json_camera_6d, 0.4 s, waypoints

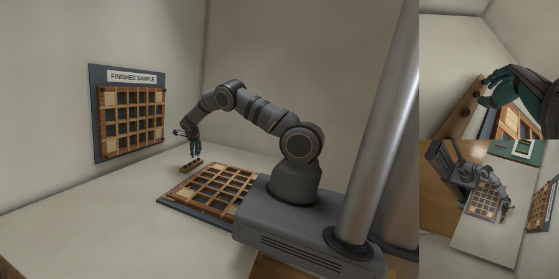R -78 80 1076, -9 96 27, 44 -20 87, 28, tips 13 19 104, 20 60 105, 5 59 105. Base. Camera 1236, 9 -96 -27
{"arm": {"position": [-0.078, 0.080, 1.076], "rotation": [-0.891, -0.201, 0.407, 0.444, -0.199, 0.874], "gripper": 0.028, "thumb": [0.013, 0.019, 0.104], "index": [0.020, 0.060, 0.105], "middle": [0.005, 0.059, 0.105]}, "base": [0.000, 0.000, 0.000]}

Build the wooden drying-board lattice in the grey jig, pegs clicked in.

{"arm": {"position": [-0.079, 0.103, 1.083], "rotation": [-0.891, -0.200, 0.407, 0.444, -0.199, 0.874], "gripper": 0.024, "thumb": [0.013, 0.022, 0.104], "index": [0.020, 0.058, 0.105], "middle": [0.005, 0.059, 0.105]}, "base": [0.001, 0.000, 0.000]}
